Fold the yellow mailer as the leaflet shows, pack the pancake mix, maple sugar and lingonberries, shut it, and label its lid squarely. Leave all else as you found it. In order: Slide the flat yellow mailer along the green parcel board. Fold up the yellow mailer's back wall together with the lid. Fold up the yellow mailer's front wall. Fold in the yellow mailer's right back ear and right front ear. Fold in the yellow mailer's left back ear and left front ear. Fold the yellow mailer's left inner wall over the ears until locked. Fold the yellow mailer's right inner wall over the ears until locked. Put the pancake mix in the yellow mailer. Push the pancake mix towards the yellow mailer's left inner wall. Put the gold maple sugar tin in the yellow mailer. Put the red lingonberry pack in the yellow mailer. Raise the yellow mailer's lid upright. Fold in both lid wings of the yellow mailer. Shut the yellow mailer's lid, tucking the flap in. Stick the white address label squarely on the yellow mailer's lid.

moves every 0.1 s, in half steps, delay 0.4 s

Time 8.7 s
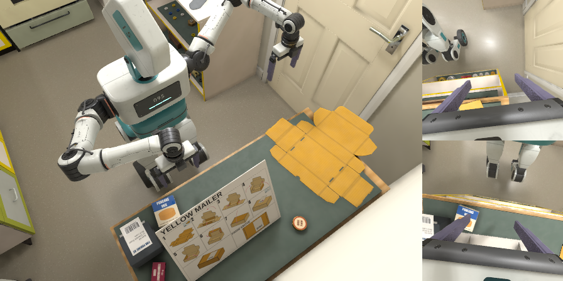C561 R462754356500600500582500557128e390699343 L571754482500600500582500557128e515689533

hold
R500496500 L500496500
R500486500e500486500 L500488500e500486500
R500474500e500472500 L500474500e500472500
R500464500e500462500 L500462500e500462500
R500454500e501458501 L500454500e500458500
R500446500e501454501 L500448500e499456499
R500452500e501456501 L500452500e500458500
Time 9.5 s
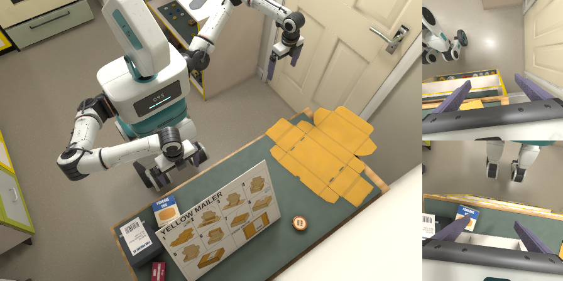C561 R462752356500600500582500557128e390698343 L571752482500600500582500557128e515688533

R500460500e500460500 L500460500e500460500
R500462500e500462500 L500462500e500460500
R500460500e500460500 L500460500e500460500
R500460500e500460500 L500458500e500460500
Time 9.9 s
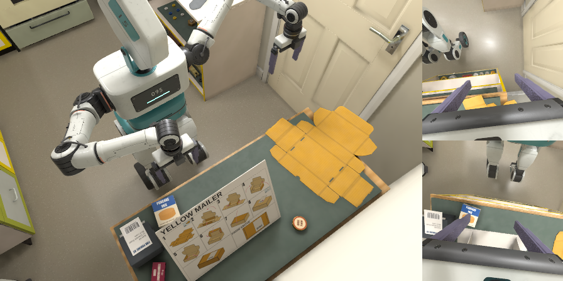C561 R462741356500600500582500557128e390689343 L571741482500600500582500557128e515679533

R500460500e500460500 L500460500e500460500
R500462500e500460500 L500462500e500460500
R500464500e500460500 L500464500e500460500
R500462500e500460500 L500462500e500460500
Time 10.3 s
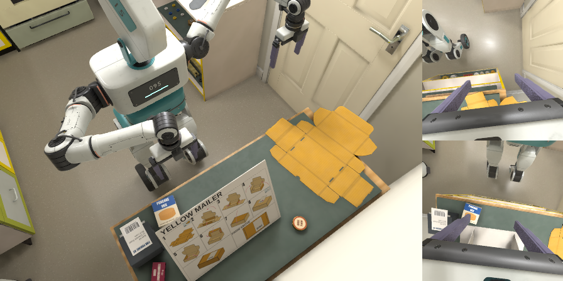C561 R462732356500600500582500557128e390680343 L571733482500600500582500557128e515670533

R500460500e500460500 L500460500e500460500
R500460500e500462500 L500460500e500462500
R500468500e499464499 L500468500e501464501
R500478500e500470497 L500478500e501468501
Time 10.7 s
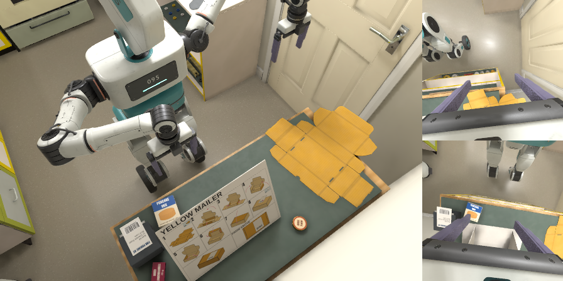C561 R463724356500600500582500557128e390671343 L571724482500600500582500557128e515661533

hold
hold
hold
hold
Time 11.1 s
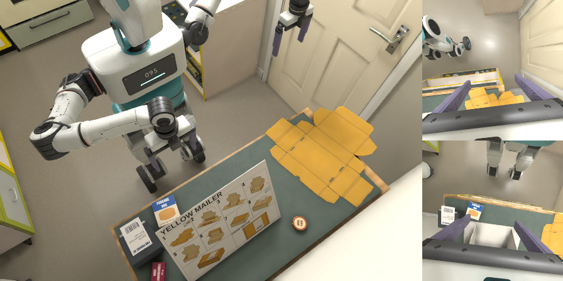C561 R463716356500600500582500557128e390662343 L570716482500600500582500557128e515653533

hold
hold
hold
L501504501500498500500
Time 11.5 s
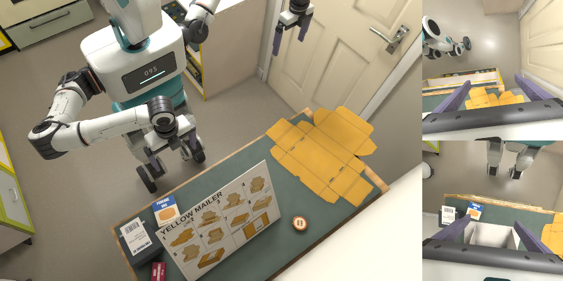C561 R462716356500600500582500557128e390661343 L571716482500600500582500557128e515651533

L504510501500494500500
L506514500500490497500e504508504
L507520501500488497500e506510506
L507524501500486497500e506512506
L508528503500482497500e506514506
L510534502500480497500e507516504
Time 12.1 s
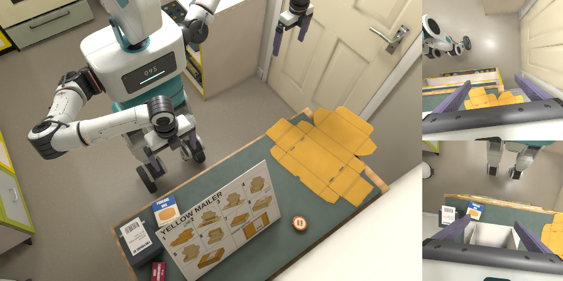C561 R462715356500600500582500557128e390660343 L571717482500600500581500559128e516651533

L510540499499478496500e508518506
L510542496500474494500e510522507
L510546496499472493500e511524506
L510550493497472494500e511524506
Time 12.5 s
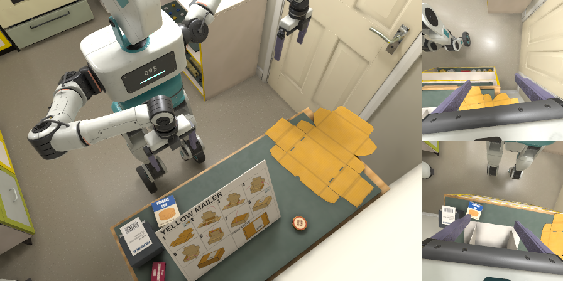C561 R462716356500600500582500557128e390660343 L573722483502600500574498567128e517654534

L509552489496472496500e513526504
L506558483494470494500e513528504
L503560477493468493500e514532506
L502560473493468493500e516532504
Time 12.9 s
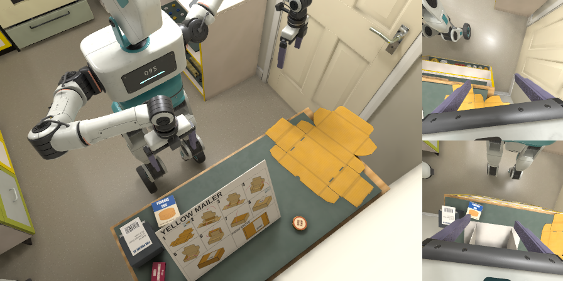C561 R462716356500600500582500557128e390660343 L575732482506600501559496580128e519658536

L498560466490468493500e516532502
L493560459486468494500e516532499
L488558450484468496500e518534496
L482558442482468496500e518538496
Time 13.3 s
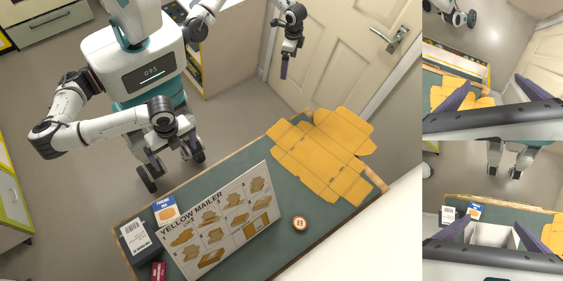C561 R463715356500600500582500557128e390660343 L576744478510599499539497592128e522665537

L477556433477470497500e518536493
L471552425475472500500e520538492
L464546412472474500500e524540485
L461536395466478500500e526538480
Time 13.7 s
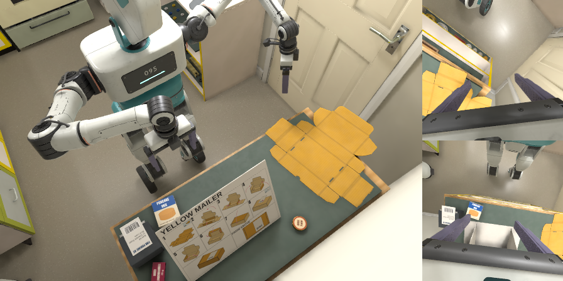C561 R462715356500600500582500557128e390660343 L575757469516599493516505599128e526672536

L459520375458488497500e524538479
L463496360452504488500e524534476
L477466360452526477500e520526478
L493440370457544461500
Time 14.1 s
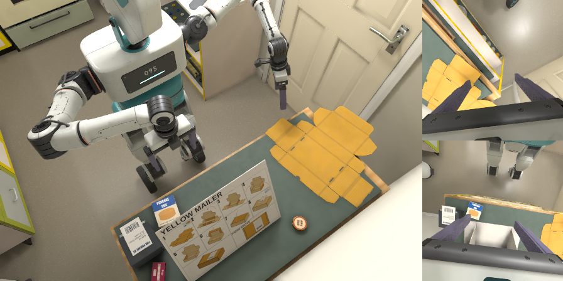C561 R463715356500600500582500557128e390660343 L569769453520596478494523597128e531681534

L505418383462558442500
L505402394470568426500
L498394407474574413500
L481392415477576405500
